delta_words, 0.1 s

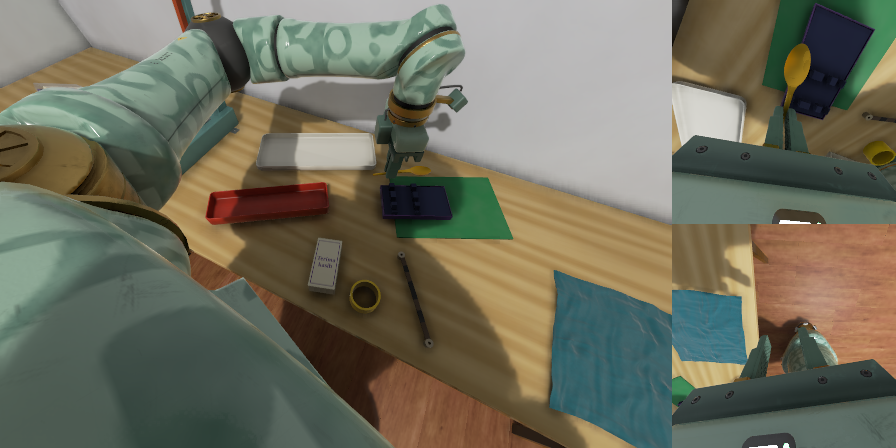R 430 246 -232, -1 100 0, -18 -1 -98, 40. L 111 354 342, -2 100 0, 6 0 -100, 5. Base. Camera 421, 0 86 52, 100 0 0

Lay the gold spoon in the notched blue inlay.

R right 0 tipaway 0 L right 26 down 13 near 15 cw 3 close 1 B500500500
